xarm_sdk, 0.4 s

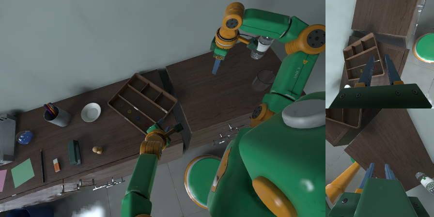R 276 -363 219, 0 0 -100, 0 -100 0, 31. L 372 -73 142, 18 -54 -82, -84 35 -42, 31. Camera 232 66 784, 26 -29 -92, -88 -46 -10
right.set_servo_cartesian([275.6, -363.3, 218.8, -179.9, 0.2, 0.1])
right.set_gripper_position(332)
left.set_servo_cartesian([372.0, -73.2, 142.4, -153.2, -22.6, -123.8])
left.set_gripper_position(334)

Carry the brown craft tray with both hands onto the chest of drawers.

right.set_servo_cartesian([275.5, -363.2, 218.7, -179.8, 0.2, 0.1])
left.set_servo_cartesian([376.2, -122.5, 116.1, -152.0, -31.1, -116.6])
